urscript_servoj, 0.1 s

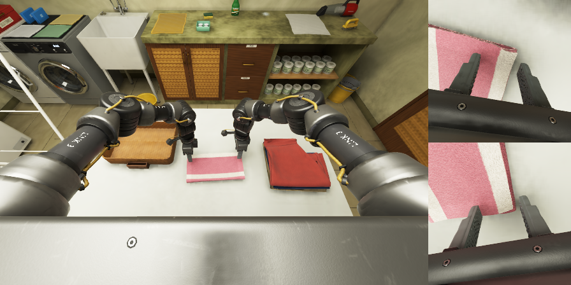R joints 72 4 -121 53 -59 11 -128, 525 -131 41, -17 0 -99, 98 5 -17, 52. L joints 70 5 -117 58 -62 6 59, 507 127 41, -18 0 -98, 98 5 -18, 52. Torso joints 909. Base. Head 0 58. Camera 119 0 790, 53 0 -85, 0 -100 0
servoj([1.2507, 0.0629, -2.1104, 0.9317, -1.0302, 0.1932, -2.2332]) # right
rq_move(134) # right
servoj([1.2296, 0.0944, -2.0341, 1.0112, -1.0776, 0.1035, 1.0360]) # left
rq_move(134) # left
set_torso([0.909])
set_base([0.000, 0.000, 0.0000])
set_head([-0.0008, 1.0121])

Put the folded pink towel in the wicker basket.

servoj([1.2328, 0.0397, -2.1225, 0.8876, -1.0199, 0.2041, -2.2436]) # right
servoj([1.2122, 0.0719, -2.0418, 0.9699, -1.0682, 0.1095, 1.0242]) # left
